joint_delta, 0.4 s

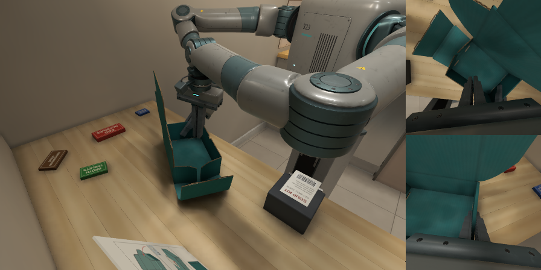R joints 92 28 -127 129 -148 77 -58, 560 -135 919, 58 -2 -82, -4 -100 0, 9. L joints 84 23 -87 108 -96 88 -51, 550 29 1019, 1 -7 -100, 70 -71 6, 4. Torso joints 794. Base. Camera 727 563 1405, -28 -77 -57, -94 33 2

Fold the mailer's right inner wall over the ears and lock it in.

R498501498499499496500499 L499466499471507463306496 B500500500
